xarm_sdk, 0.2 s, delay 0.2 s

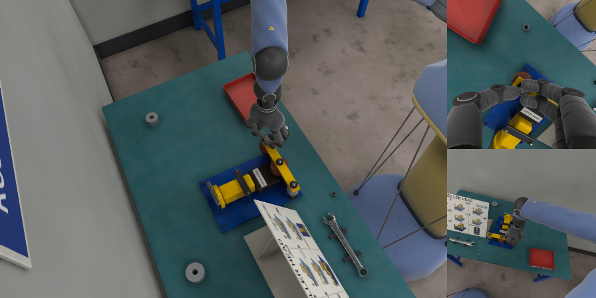R 628 -246 118, 0 1 -100, -60 80 1, 1, tips 0 -15 158, 15 9 160, -15 9 160. Base. Camera 909 352 1182, -11 -50 -86, -93 35 -8
arm.set_servo_cartesian([627.6, -245.7, 118.0, 179.6, 0.3, -143.3])
arm.set_gripper_position(8)
arm.move_thumb(0.0, -15.2, 157.8)
arm.move_index(15.2, 8.6, 159.7)
arm.move_middle(-15.2, 8.9, 159.8)
base.move(0.0, 0.0, 0.0)

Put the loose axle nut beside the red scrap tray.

arm.set_servo_cartesian([629.2, -245.7, 118.6, 179.8, 0.1, -100.7])
arm.set_gripper_position(0)
arm.move_thumb(0.0, -8.1, 154.0)
arm.move_index(15.2, 1.6, 155.8)
arm.move_middle(-15.2, 2.4, 156.0)
base.move(0.1, 0.1, 0.0)
